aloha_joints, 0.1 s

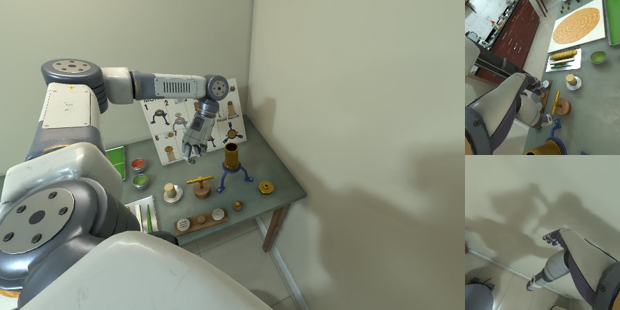R joints 10 138 50 138 -54 85 -84, 290 -200 516, 0 0 -100, 87 -50 0, 96, tips 15 -12 123, 21 106 124, 4 106 125, -13 107 122, -28 104 102. L joints 94 69 -109 94 110 -106 -148, 393 428 198, 0 -1 -100, 99 14 0, 52, tips 15 -13 125, 23 -80 125, 6 -80 126, -10 -40 66, -21 -39 59. Torso joints 773. Base. Head 39 47. Camera 112 50 684, 53 42 -74, 62 -78 0
[1.644, 1.212, -1.901, 1.638, 1.923, -1.853, -2.582, 0.55, 0.015, -0.013, 0.125, 0.023, -0.080, 0.125, 0.006, -0.080, 0.126, -0.010, -0.040, 0.066, -0.021, -0.039, 0.059, 0.176, 2.407, 0.865, 2.410, -0.950, 1.482, -1.461, 1.00, 0.015, -0.012, 0.123, 0.021, 0.106, 0.124, 0.004, 0.106, 0.125, -0.013, 0.107, 0.122, -0.028, 0.104, 0.102, 0.773, 0.000, 0.000, 0.000, 0.675, 0.827]

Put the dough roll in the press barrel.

[1.600, 1.350, -1.909, 1.699, 1.900, -1.796, -2.555, 0.54, 0.015, -0.013, 0.125, 0.023, -0.080, 0.125, 0.006, -0.080, 0.126, -0.010, -0.040, 0.065, -0.021, -0.040, 0.059, 0.176, 2.408, 0.866, 2.411, -0.950, 1.482, -1.460, 1.00, 0.015, -0.012, 0.123, 0.021, 0.106, 0.124, 0.004, 0.106, 0.125, -0.013, 0.107, 0.122, -0.028, 0.104, 0.102, 0.773, 0.000, 0.000, 0.000, 0.675, 0.827]
